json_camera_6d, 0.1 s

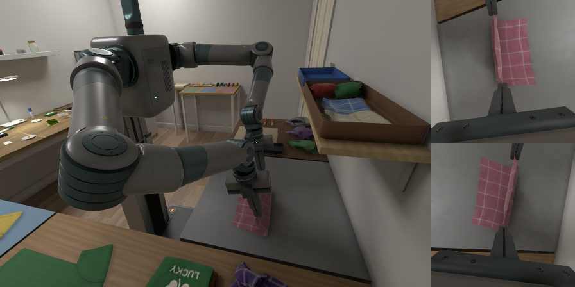R 142 230 689, 31 80 52, 93 -13 -35, 2. L 200 133 872, 23 94 25, -93 13 35, 2. Camera 1377, -5 -89 -46
{"right": {"position": [0.142, 0.230, 0.689], "rotation": [0.212, -0.587, 0.781, 0.926, -0.134, -0.352], "gripper": 0.002}, "left": {"position": [0.200, 0.133, 0.872], "rotation": [-0.297, 0.314, -0.902, -0.927, 0.131, 0.351], "gripper": 0.002}}

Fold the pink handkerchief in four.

{"right": {"position": [0.125, 0.240, 0.702], "rotation": [0.206, -0.586, 0.784, 0.910, -0.180, -0.373], "gripper": 0.003}, "left": {"position": [0.182, 0.143, 0.885], "rotation": [-0.306, 0.310, -0.900, -0.911, 0.178, 0.371], "gripper": 0.003}}
